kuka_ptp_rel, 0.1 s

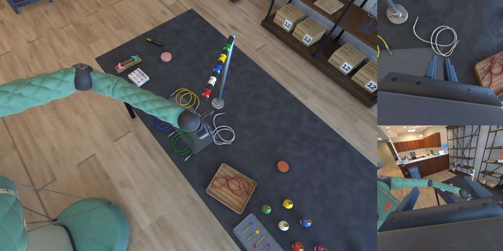R joints 10 60 38 139 -52 60 -18, 448 -342 727, 38 92 -7, 92 -38 10, 110. L joints 61 22 -76 83 -142 69 54, 934 -13 121, 51 -7 -85, -16 -99 -1, 17. Torso joints 806. Camera 613 -362 1118, 23 38 -90, 86 -51 0

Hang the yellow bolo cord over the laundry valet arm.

L: PTP_REL {A1 -0.33, A2 1.53, A3 0.53, A4 0.38, A5 -0.39, A6 0.07, A7 0.80}
L: GRIP(16.9)
